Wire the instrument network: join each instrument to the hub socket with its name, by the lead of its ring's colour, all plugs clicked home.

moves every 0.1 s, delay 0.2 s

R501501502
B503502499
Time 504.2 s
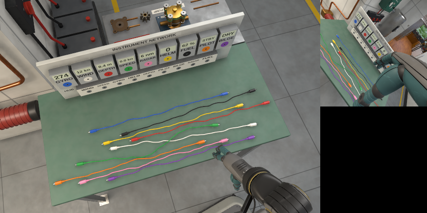C568 R541673277500600500454500589081t513490603i518589604m503590605e589692228

B509507496
R499502502 B518513492
B528520488
B537526485
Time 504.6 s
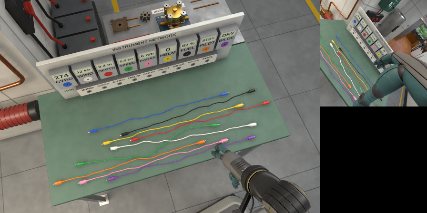C568 R539673278500600500455500589081t513490603i518589604m503590605e588692229

B544531482
B549534480
B553537478
B556539477
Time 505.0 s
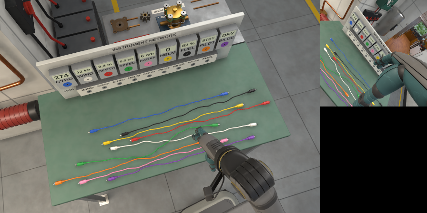C568 R525673291500600500459500591081t513490603i518589604m503590605e573692237

B556539476
B554537477
B551535478
B546533480
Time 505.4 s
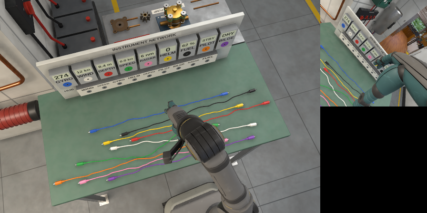C568 R506673310500600500465500594081t513490603i518589604m503590605e551692253

B540529483
B532523487
B524517490
B514510494
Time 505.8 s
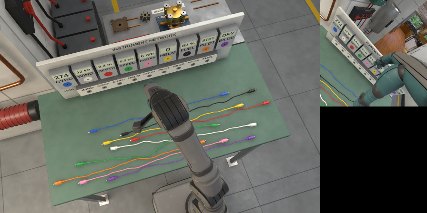C568 R492673326500600500470500595081t513490603i518589604m503590605e532692268

hold
hold
hold
hold
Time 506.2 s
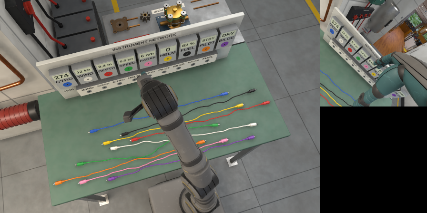C568 R488673331500600500472500596081t513490603i518589604m503590605e526692273

hold
R501498500e500497500
R500491500e500490500
R500482501e498482502
R500473501e493478508
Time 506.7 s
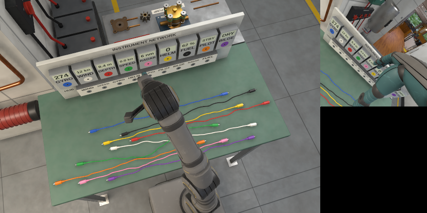C568 R488673330500600500472500596081t513490603i518589604m503590605e526692273

R500469501e489478514
R500469500e489478513
R500472501e495476507
R500475500e502472497
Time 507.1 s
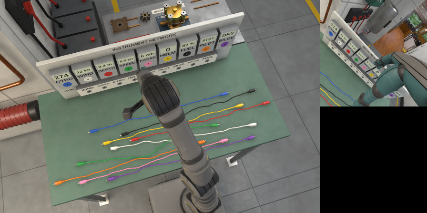C568 R488665330500600500472500596081t513490603i518589604m503590605e524686275

R501480500e513467484
Re513475484
hold
hold
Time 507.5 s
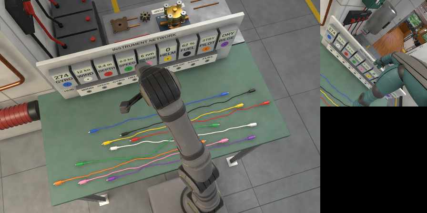C568 R488656330500600500472500596081t513490603i518589604m503590605e524677275

hold
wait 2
Ri499500500m500494500
Ri497500500m500472495
Ri496500500m501453477
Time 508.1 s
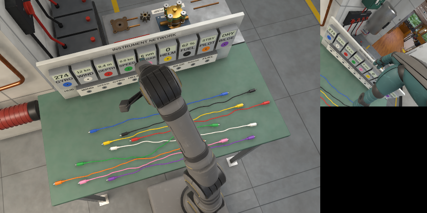C568 R488655330500600500472500596081t513490603i518589604m503590605e526673273

Ri496500500m502456463
Rm502474466
hold
Rm500498493
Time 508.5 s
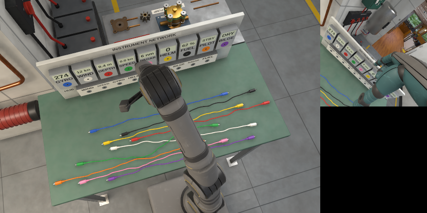C568 R488655330500600500472500596065t513490603i514589604m504545586e526673273

Rm500499495
R500501501500499500500t500502501i500497501
R500500501501496500500t500508501i500492499m500500497
R500499501501491499500t500511498i500488493
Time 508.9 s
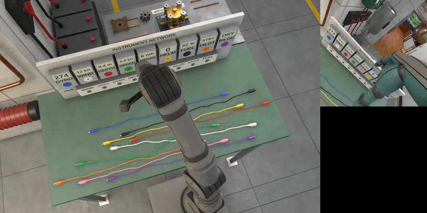C568 R488655330500600500472500596060t513489603i513588604m505537565e526673273

R499498500502485499500t500512494i500488489
R499499500503480498500i500490487
R498500501503477498500i500490492
R497502501504476499500t497498492i500497496
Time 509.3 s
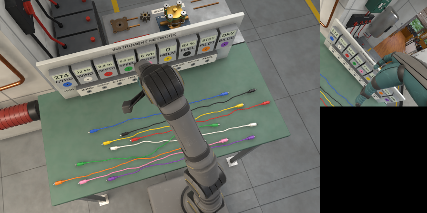C568 R488654330501600501464499593044t512499602i513574599m505537563e527673273

R496506502503476499500i500497499
R495508502504476500500t499499488i501497500
R494511502504476500500t499506492i500497500
R493514503504476500500t499502499i500497499
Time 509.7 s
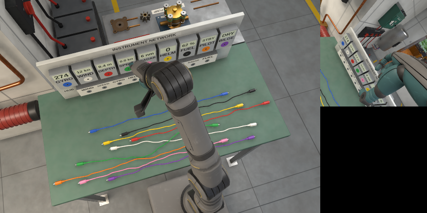C568 R487655331502600506440497580032t514507599i513567591m505537563e529673271

R491517503504476500500t500512499i501489497m500500498
R490520503504476501500t500502498i500500501m501500500
R489523503504476501500i500502501
R489525503504477502500m500500501
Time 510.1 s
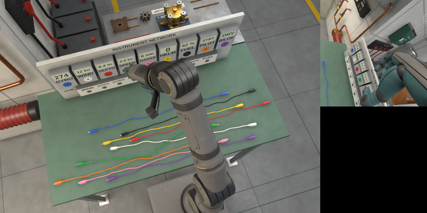C568 R485659332500599511420494560025t513511594i514561590m505537562e532672268

R487528504504477502500t501501499
R486531504504476502500
R484534504504476502500
R483537504505476502500
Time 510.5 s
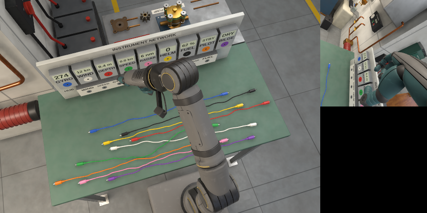C568 R481666333495599515407490536024t513513591i514563592m505537562e534672264

R482539504505477503500
R481542504505477503500
R479544504505477503500
R478547505506477503500
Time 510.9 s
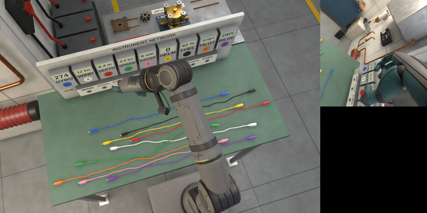C568 R475678334488598518401487508022t514515591i514563592m505537562e535672263

R477549504506477504500
R476551504506477504500
R475554504506477504500
R474555504506478504500
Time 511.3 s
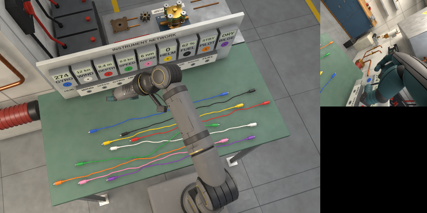C568 R467693335480596520403483480022t514515591i514563592m505537562e533672266

R473556504507478504500
R472557503507479504500
R472558503507479504500
R472559503507479504500
